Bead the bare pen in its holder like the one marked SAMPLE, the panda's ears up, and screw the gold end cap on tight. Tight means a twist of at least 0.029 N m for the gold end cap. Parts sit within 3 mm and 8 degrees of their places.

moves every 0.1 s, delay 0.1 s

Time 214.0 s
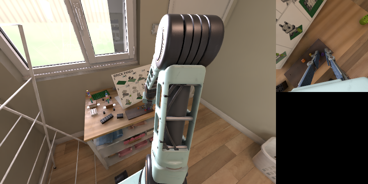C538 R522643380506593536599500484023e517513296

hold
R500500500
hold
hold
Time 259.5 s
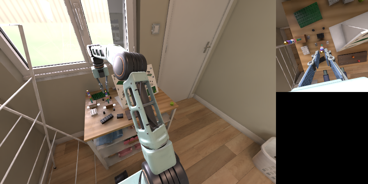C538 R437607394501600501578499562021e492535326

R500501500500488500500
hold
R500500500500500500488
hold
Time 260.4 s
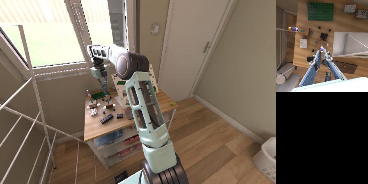C538 R437608394501600501565499576012e493535326

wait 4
R500498500
hold
hold
hold
R500499500500522500500
R500500500500545500500
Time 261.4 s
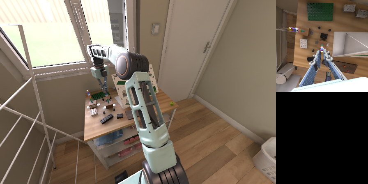C538 R437607394501600500565499576012e492535326

R499500499500555500500
R500501499500556500500
R500501500500556500500
R500502500500555500500
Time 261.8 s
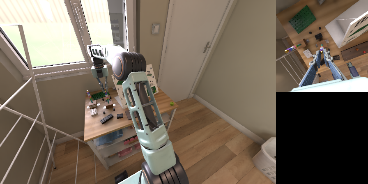C538 R437607394501600501600499503012e489534323

R500502500500556500500
R500502500500555500500
R500502500500555500500
R500502500500555500500e495500497
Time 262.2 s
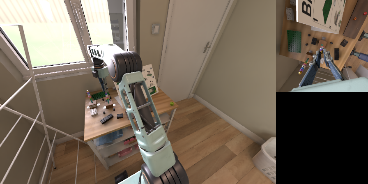C538 R437607394501600501577500436013e486533321

R500502500500556500500
R500503500499555500500
R500502500499556500500
R500502500500552500500
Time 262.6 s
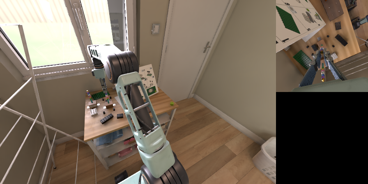C538 R437608394500600501506501400013e483533319

R500502500500532499500
R500501500500512499500
hold
hold
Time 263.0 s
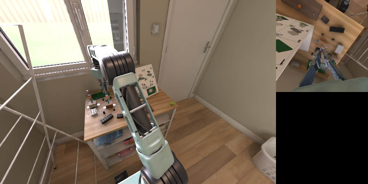C538 R437608394501600501458501409012e481533318

R500501500500500500518
hold
hold
hold
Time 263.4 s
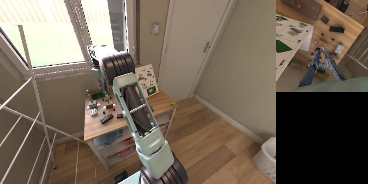C538 R437608394501600501457501410025e481533318

R500499500
R500493500
R500486499500500500530
R501477498
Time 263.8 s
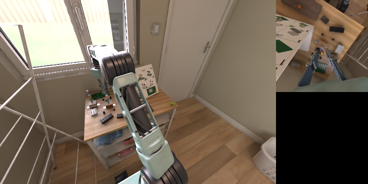C538 R437606394501600501457501410030e481533318

R503472495
R510475484
R517482473
R522489466
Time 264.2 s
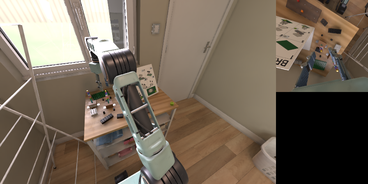C538 R440596389501600501457501410060e485526311

R522494465
R517496473
R511497482
R505499492
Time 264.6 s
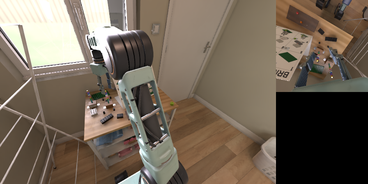C538 R447593377501600501457501410060e491518301

hold
hold
hold
hold
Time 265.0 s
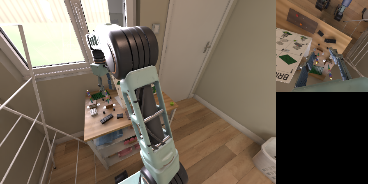C538 R449593375501600501457501410060e492517299

hold
R500501500
hold
hold
hold
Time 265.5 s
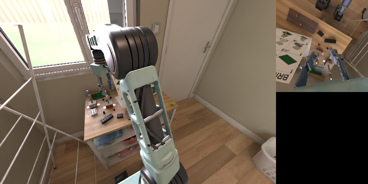C538 R449593375501600501457501410060e492517299

hold
hold
hold
hold
hold
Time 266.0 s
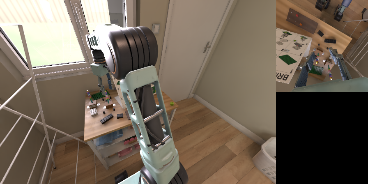C538 R449593375501600501457501410060e492517299

hold
hold
hold
hold
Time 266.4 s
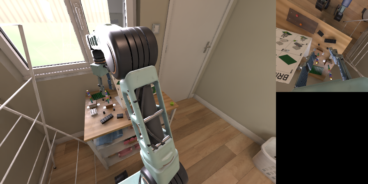C538 R449593375501600501457501410060e492517299

hold
hold
hold
hold
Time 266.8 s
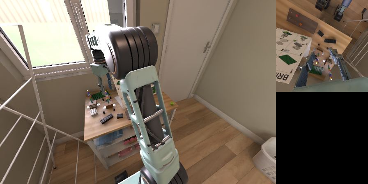C538 R449593375501600501457501410060e492517299

done
